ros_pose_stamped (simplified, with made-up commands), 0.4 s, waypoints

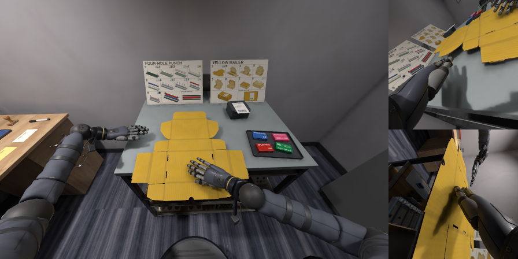R 424 -89 847, 71 -4 -70, 21 96 17, 29, tips 54 105 74, 27 143 96, 4 154 102, -18 145 98, -39 120 88. L 599 317 865, 14 -27 -95, -44 84 -31, 30, tips 55 -104 74, 27 -144 97, 5 -153 102, -18 -145 97, -40 -123 85. Base. Head -2 44. Camera 131 -3 1410, 72 -2 -69, -3 -100 0
right_pose: {position: {x: 0.4240, y: -0.0888, z: 0.8470}, orientation: {x: 0.131, y: 0.913, z: 0.036, w: 0.385}}
right_gripper: {position: 0.0287}
right_thumb: {thumb_x: 0.0536, thumb_y: 0.1046, thumb_z: 0.0739}
right_index: {index_x: 0.0271, index_y: 0.1431, index_z: 0.0964}
right_middle: {middle_x: 0.0043, middle_y: 0.1536, middle_z: 0.1017}
right_ring: {ring_x: -0.0178, ring_y: 0.1449, ring_z: 0.0978}
right_little: {little_x: -0.0393, little_y: 0.1205, little_z: 0.0884}
left_pose: {position: {x: 0.5988, y: 0.3168, z: 0.8651}, orientation: {x: -0.236, y: 0.959, z: -0.150, w: 0.037}}
left_gripper: {position: 0.0297}
left_thumb: {thumb_x: 0.0553, thumb_y: -0.1037, thumb_z: 0.0743}
left_index: {index_x: 0.0266, index_y: -0.1437, index_z: 0.0970}
left_middle: {middle_x: 0.0047, middle_y: -0.1532, middle_z: 0.1024}
left_ring: {ring_x: -0.0176, ring_y: -0.1451, ring_z: 0.0974}
left_little: {little_x: -0.0396, little_y: -0.1232, little_z: 0.0853}
base: {forward: 0.0000, left: 0.0000, turn_left: 0.000}
head: {pan: -0.034, tilt: 0.768}

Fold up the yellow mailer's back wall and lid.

right_pose: {position: {x: 0.4255, y: -0.0888, z: 0.8453}, orientation: {x: 0.130, y: 0.906, z: 0.037, w: 0.401}}
right_gripper: {position: 0.0293}
right_thumb: {thumb_x: 0.0552, thumb_y: 0.1037, thumb_z: 0.0742}
right_index: {index_x: 0.0271, index_y: 0.1430, index_z: 0.0965}
right_middle: {middle_x: 0.0038, middle_y: 0.1534, middle_z: 0.1019}
right_ring: {ring_x: -0.0174, ring_y: 0.1445, ring_z: 0.0980}
right_little: {little_x: -0.0403, little_y: 0.1230, little_z: 0.0849}
left_pose: {position: {x: 0.5989, y: 0.3167, z: 0.8650}, orientation: {x: -0.237, y: 0.959, z: -0.154, w: 0.036}}
left_gripper: {position: 0.0295}
left_thumb: {thumb_x: 0.0553, thumb_y: -0.1037, thumb_z: 0.0744}
left_index: {index_x: 0.0266, index_y: -0.1442, index_z: 0.0967}
left_middle: {middle_x: 0.0046, middle_y: -0.1532, middle_z: 0.1023}
left_ring: {ring_x: -0.0175, ring_y: -0.1452, ring_z: 0.0971}
